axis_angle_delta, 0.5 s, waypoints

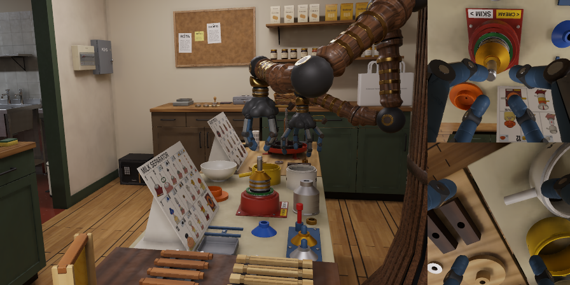R 400 -350 920, -1 0 -100, 93 36 -1, 148, tips 0 -84 179, 84 0 179, 0 84 179, -83 0 179. L 546 118 1034, 1 -1 -100, -72 69 -1, 45, tips 0 33 179, 33 0 178, 0 -32 178, -32 1 178. Base. Camera 382 1612 1337, 22 -96 -19, -98 -22 -3

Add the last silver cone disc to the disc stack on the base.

right position: 0.0 0.1 0.1; gripper: 14.9; thumb: 0.0 0.0 0.0; index: 0.0 0.0 0.0; middle: 0.0 0.0 0.0; ring: 0.0 0.0 0.0
left position: -4.4 10.2 -0.8; rotation: 0.10 0.99 -0.07 0.4; gripper: 4.6; thumb: 0.0 0.0 0.0; index: 0.0 0.1 0.0; middle: 0.0 -0.1 0.0; ring: 0.1 0.0 0.0
base: 0.0 0.0 0.0
